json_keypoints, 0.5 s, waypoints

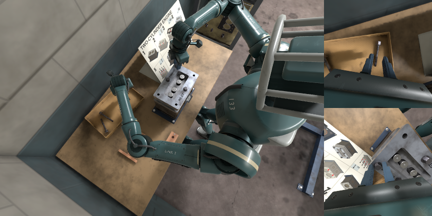R 405 -90 225, 0 0 -100, -80 60 0, 26. L 624 127 75, 25 -15 -96, -50 -87 0, 26. Base. Camera 230 339 898, 17 -27 -95, -86 -52 -1
{"right": {"points": [405.4, -90.5, 344.8, 423.4, -103.8, 224.7, 386.6, -76.4, 224.9]}, "left": {"points": [593.8, 144.6, 190.1, 612.4, 106.6, 75.4, 635.5, 146.8, 75.3]}, "base": [0.0, 0.0, 0.000]}

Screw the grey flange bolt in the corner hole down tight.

{"right": {"points": [404.7, -90.8, 344.7, 404.7, -100.2, 224.6, 403.9, -80.2, 224.7]}, "left": {"points": [593.7, 144.6, 190.2, 612.3, 106.6, 75.5, 635.5, 146.8, 75.4]}, "base": [-0.1, 0.0, 0.000]}
